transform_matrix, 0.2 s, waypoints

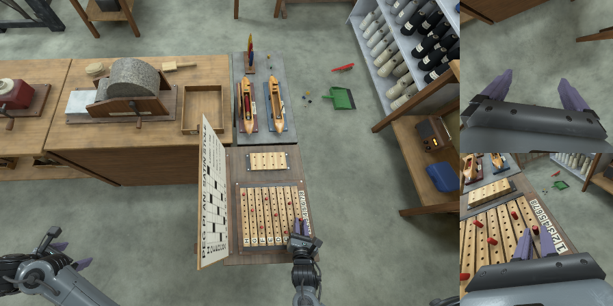R 207 -292 32, 75 -37 -54, -44 -90 0, 20. L 267 504 124, 10 -5 -99, -63 -78 -3, 94. Base. Head -12 68. Camera 216 -12 888, 37 -8 -93, -21 -98 0
right matrix: 0.488 -0.442 0.753 0.207 -0.242 -0.897 -0.370 -0.292 0.839 -0.002 -0.544 0.032; gripper: 0.020
left matrix: 0.772 -0.627 0.103 0.267 -0.625 -0.779 -0.050 0.504 0.112 -0.026 -0.993 0.124; gripper: 0.094
base: 0.000 0.000 0.000
head: -0.208 1.187

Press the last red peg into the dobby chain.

right matrix: 0.489 -0.442 0.752 0.207 -0.242 -0.897 -0.370 -0.292 0.838 -0.002 -0.545 0.033; gripper: 0.025
left matrix: 0.772 -0.627 0.103 0.267 -0.625 -0.779 -0.050 0.504 0.111 -0.026 -0.993 0.124
